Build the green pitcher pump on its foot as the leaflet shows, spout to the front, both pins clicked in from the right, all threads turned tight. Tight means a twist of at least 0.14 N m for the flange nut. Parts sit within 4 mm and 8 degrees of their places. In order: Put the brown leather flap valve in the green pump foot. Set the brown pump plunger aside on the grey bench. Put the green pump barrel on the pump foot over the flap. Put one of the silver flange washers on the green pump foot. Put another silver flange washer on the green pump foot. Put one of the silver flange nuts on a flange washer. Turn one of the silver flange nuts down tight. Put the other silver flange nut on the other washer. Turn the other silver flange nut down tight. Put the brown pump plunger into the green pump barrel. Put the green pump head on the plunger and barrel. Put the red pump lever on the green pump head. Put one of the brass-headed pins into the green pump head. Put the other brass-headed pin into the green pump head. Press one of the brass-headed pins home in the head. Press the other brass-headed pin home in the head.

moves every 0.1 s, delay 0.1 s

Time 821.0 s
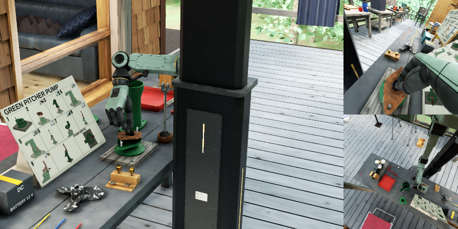C522 R463715739529595492456505410000t519547649i522568650m508553589r486548580e537648752

R501484500499497502500t500488500i499511500
R502487500498491505500t500488500i499510500
R503494500496486507500t500492500
R502499500495485508500
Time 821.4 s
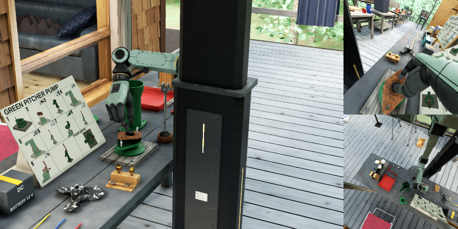C522 R463711739526596492462503407011t519535649i521579650m508553590r486548580e538648751

R501502501496485508500
R502503501496485508500
R503502501496484508500
R503502501496485508500
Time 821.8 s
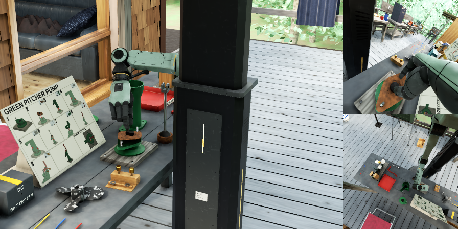C522 R463711740515598490485492401016t519532648i520582650m508553590r486548580e536648752

R502502501496486507500
R501502501496487506500
R501502501497490505500
R501501501499495503500
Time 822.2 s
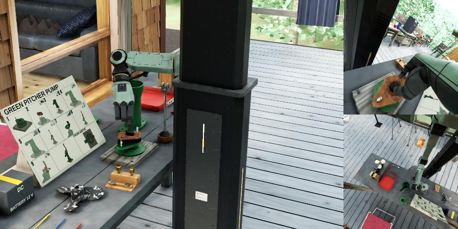C522 R464712740506599486509486401016t519531648i520582650m508553590r486548580e534647753

R501500500
hold
hold
hold
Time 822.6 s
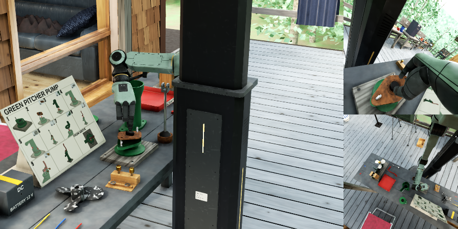C522 R464712740504599485514485402016t519531648i520582650m508553590r486548580e533647753

Rt500494501i499507501
Rt500480503i499522502
Rt500470502i499535500
Rt501468499i500534497
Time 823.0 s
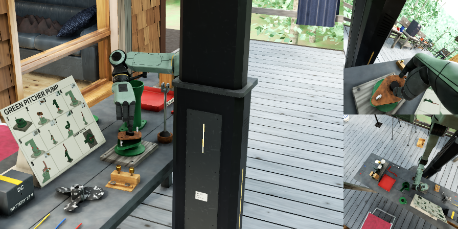C522 R464712740504599486514485402028t519524650i519590652m508553590r486548580e533647753

Rt501474496i501521496
hold
Ri500504499
hold
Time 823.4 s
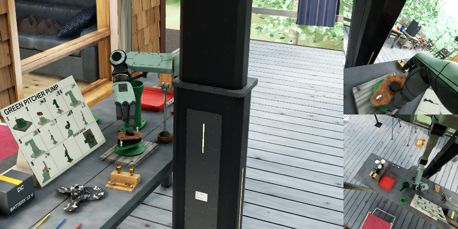C522 R464712740504599486514485402079t520490648i520624649m508553590r486548580e533647753

Rt500506501i500498501
Rt500510501i500496501
Rt500512501i500493501
Rt499511500i499491501
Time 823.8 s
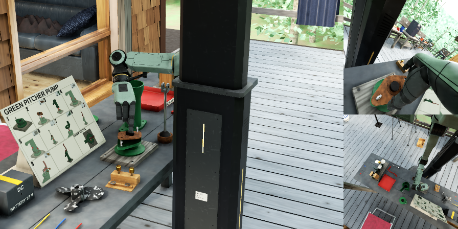C522 R464712740504599486514485402072t520495649i520621650m508553590r486548580e533647753

Rt499510500i499490500
Rt500510500i500490500
Rt500510496i500490500
Rt501511489i501490496
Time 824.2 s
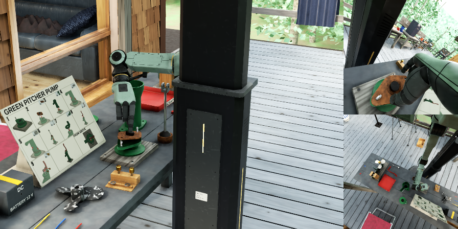C522 R464712740504599486514485402053t520508649i519608650m508553590r486548580e533647753

Rt501510484i500489490
Rt501507486i501490485
Rt501504490i502491485
Rt501504495i501497492
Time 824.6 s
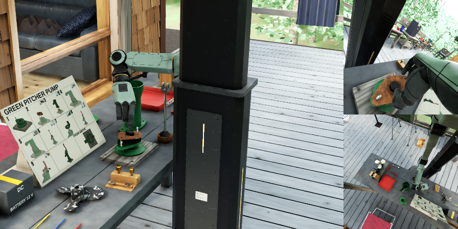C522 R464712740504599486514485402032t521521632i520592637m508553590r486548580e533647753

Ri500500499
Rt501505499i500499503m500500499r500500499
Rt500499500i501499498m499500500r500501500
Rt499499502i500498499
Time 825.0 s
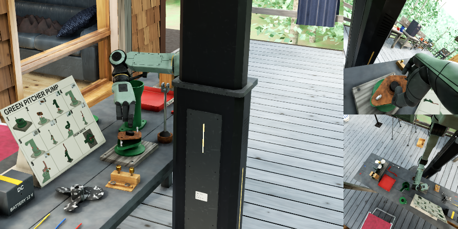C522 R464712740504599486514485402026t522526629i521590634m508553589r486548579e533647753

Rt500504499i501494495m500500497r500501497
Rt500500499i500499499m500500501r501500500
Rt501503498i501497498m501500500r500499500
Rt500497500i499503500m500500502r500499502
Ri500502500
hold
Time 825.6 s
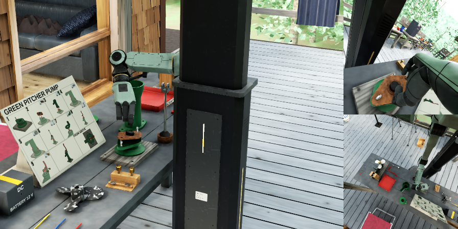C522 R464712740504599486514485402023t522527628i522586630m508553589r486548579e533647753

hold
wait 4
R500506501500500499500
R501511502
R501513502
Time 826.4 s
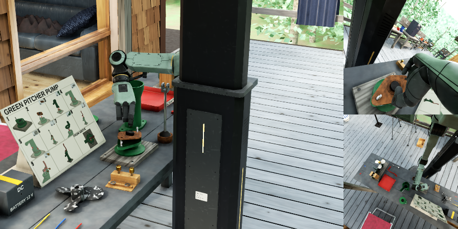C522 R464713740505599486513485402027t522524628i522588630m508553590r486548580e533647753

R500513501
R500513500
R499512499500500500500
R499511498
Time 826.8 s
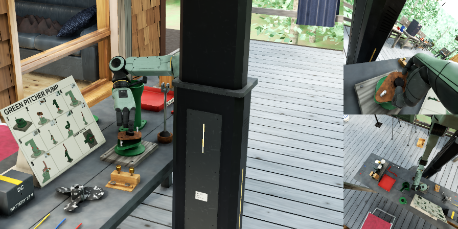C522 R464719741506599485513485402027t522524628i522588630m508553590r486548580e531646754

R499509499
R500506499
hold
R500500500
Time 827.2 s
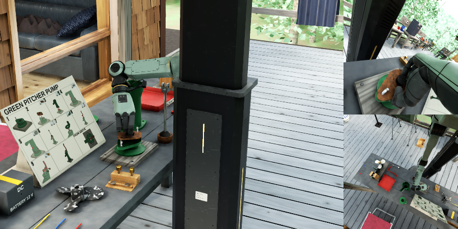C522 R464723740506599485513485402027t522524628i522588630m508553590r486548580e530646754

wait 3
R500501500
hold
hold
Rt501501500i500499500
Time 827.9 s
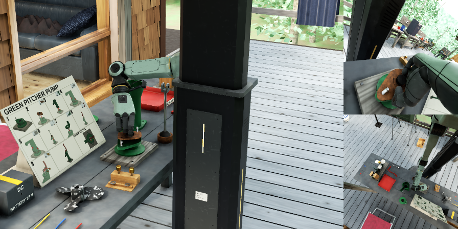C522 R464723740506599485513485402027t522524628i522588630m508553590r486548580e530646754

Rt500505500i500495500
hold
Rt500504500i500495500
Rt500503500i500496500
Ri500496500
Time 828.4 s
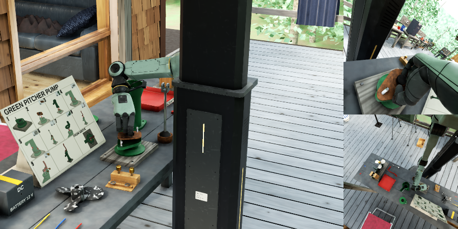C522 R464724740506599485513485402019t522529628i523583630m508553590r486548580e530646754

Rt500502500i500501500
Rt500502500
Rt500503500
Rt500503500
Rt500499500
Rt500502499i500496499m500500498r500500499
Rt501505498i501493498m500499496r500500496
Rt501508497i501492497
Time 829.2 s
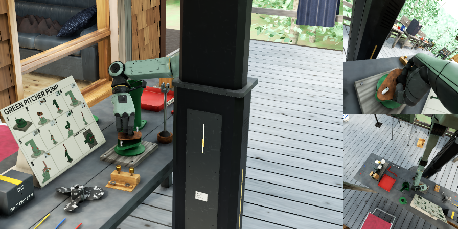C522 R464724740506599485513485402016t522533628i523583630m508553589r486548580e530646754

Rm500500496r500500496
Rt501508498i501493498m500500496r500500497
Rm500500496r500500497
Rm500500496r500501497
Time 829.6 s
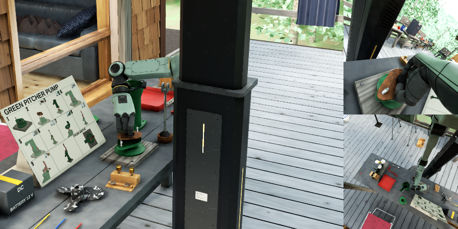C522 R464724740506599485513485402013t522534628i523581629m508552584r486548575e530646754

Ri501492498m500500496r500501497
hold
Rm500500497r500501497
hold
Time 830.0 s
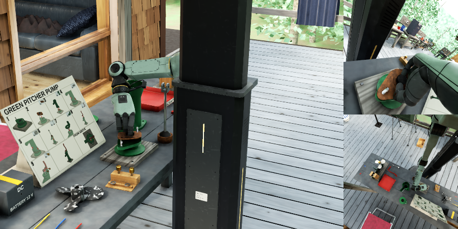C522 R464724740506599485513485402013t522534628i523581630m508552579r486549571e530646754

Rm500501498r500501498
hold
Rm500502499r500502499
hold
R500500500500500499500
R499499499501500498500
